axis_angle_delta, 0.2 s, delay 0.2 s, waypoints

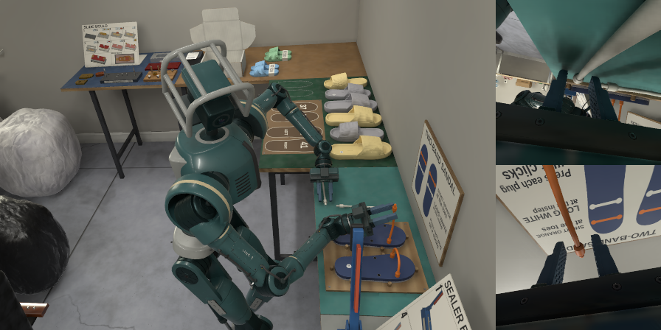R 571 60 174, 90 15 41, -17 99 0, 36. L 342 262 15, 16 -81 -56, 98 20 0, 30. Base. Camera 461 -937 1088, -27 76 -60, 96 27 -9

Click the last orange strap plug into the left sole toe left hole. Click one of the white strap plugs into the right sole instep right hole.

right position: 0.1 -0.1 -0.1; rotation: -0.06 -0.99 -0.15 0.7; gripper: 0.2
left position: 0.0 0.0 -0.4; rotation: 0.80 -0.29 -0.53 0.7; gripper: 0.2
base: 0.0 0.0 0.0
